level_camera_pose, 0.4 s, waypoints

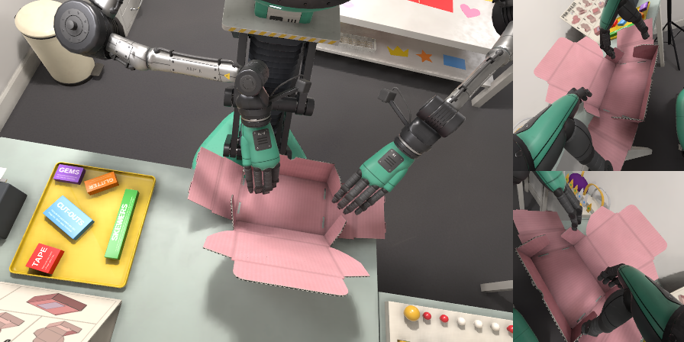R 80 646 313, -1 100 7, 28 7 -96, 85, tips 15 -3 124, 21 96 126, 4 97 125, -12 97 122, -28 98 106. L 309 650 286, 3 100 1, 76 -3 65, 96, tips 15 32 111, 21 -129 107, 4 -130 108, -13 -130 105, -29 -121 88. Base. Camera 1524, 9 90 42, 99 -10 0
R520662328499600507528507404085t500500500i500500500m500500500r500500500l500500500 L577662322503600501576497565096t500500500i500500500m500500500r500500500l500500500 B500500500

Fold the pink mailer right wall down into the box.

R531664337499599514504514401084t500501500l501500500 L595663307500600500586500551096t500504495l499496495
